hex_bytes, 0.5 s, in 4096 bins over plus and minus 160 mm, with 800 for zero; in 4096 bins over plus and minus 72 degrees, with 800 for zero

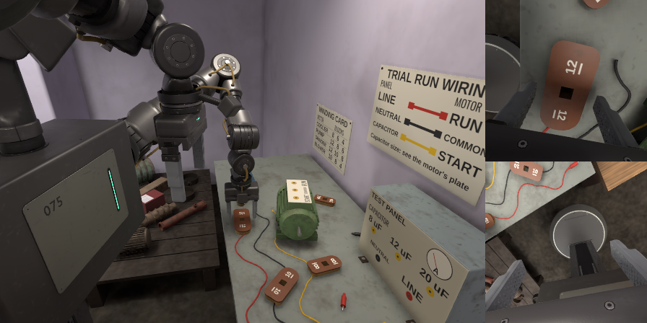R -98 226 425, 0 100 0, -13 0 -99, 110. L -11 563 768, 0 100 0, 100 0 7, 74. Camera 1400, -1 42 91, 100 2 0

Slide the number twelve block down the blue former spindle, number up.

8007FF8008008008000007FF8008BF7FF803800B0D
